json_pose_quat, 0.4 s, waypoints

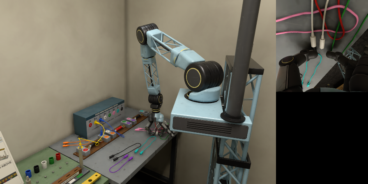R 340 -378 12, -9 12 -99, -99 -8 8, 23, tips 0 -25 158, 30 125 157, 0 22 160, -30 122 159. Base. Camera 78 1042 832, 26 -91 -32, -96 -28 1
{"arm": {"position": [0.340, -0.378, 0.012], "rotation": [0.013, -0.731, 0.678, 0.072], "gripper": 0.023, "thumb": [0.000, -0.025, 0.158], "index": [0.030, 0.125, 0.157], "middle": [0.000, 0.022, 0.160], "ring": [-0.030, 0.122, 0.159]}, "base": [0.000, 0.000, 0.000]}

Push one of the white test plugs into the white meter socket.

{"arm": {"position": [0.342, -0.405, 0.007], "rotation": [0.014, -0.731, 0.679, 0.072], "gripper": 0.024, "ring": [-0.030, 0.125, 0.156]}}
